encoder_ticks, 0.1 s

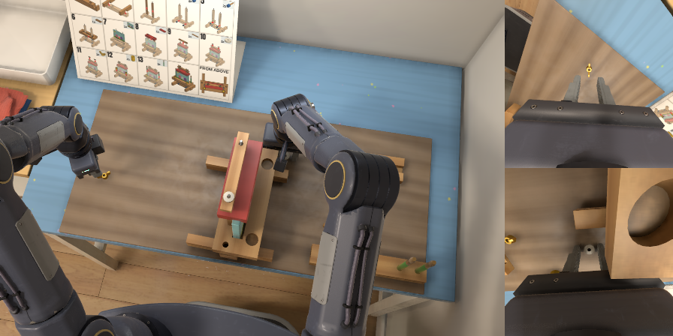R joints -8 69 3 69 -31 49 31, 577 -80 21, 0 0 -100, 0 100 0, 32. L joints 7 37 -17 102 -15 36 -69, 447 351 91, 0 0 -100, 86 50 0, 30. Torso joints 549. Base. Camera 110 -91 1166, 34 7 -94, 18 -98 -1
1959,2831,2086,2838,1698,2611,2398,32,2130,2465,1850,3204,1883,2461,1261,30,549,0,0,2048

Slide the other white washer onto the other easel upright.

1958,2837,2084,2836,1698,2607,2399,0,2130,2466,1850,3203,1883,2462,1261,30,549,0,0,2048
